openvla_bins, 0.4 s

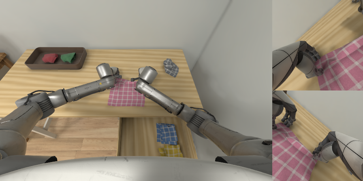R 38 -76 833, -1 49 87, -9 -87 49, 0, tips 17 41 135, 25 53 135, 6 53 136, -11 52 132. L -151 -85 880, 0 55 83, -12 83 -55, 36, tips 14 -24 134, 25 -76 135, 6 -77 135, -11 -77 131. Base. Head 0 56. Camera 1519, 0 -56 -83

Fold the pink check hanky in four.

128 128 128 128 128 128 0 128 128 128 128 128 128 128 128 128 128 128 128 129 129 127 128 128 128 65 129 124 128 128 131 128 128 132 128 128 132 128 128 128 128 128 128
